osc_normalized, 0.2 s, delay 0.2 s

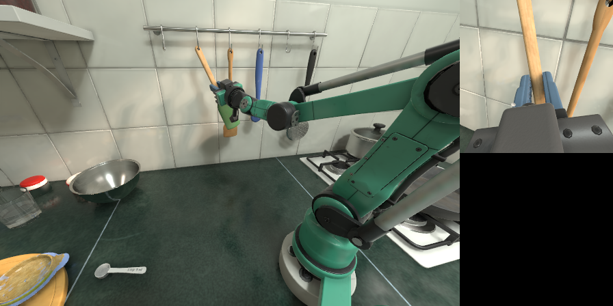R 384 -164 356, 89 -42 16, -45 -84 31, 15. Camera 50 264 414, 48 -73 -48, -83 -55 0

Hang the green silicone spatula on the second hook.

[0.095, 0.009, -0.035, 0.022, -0.213, -0.037, 0.99]
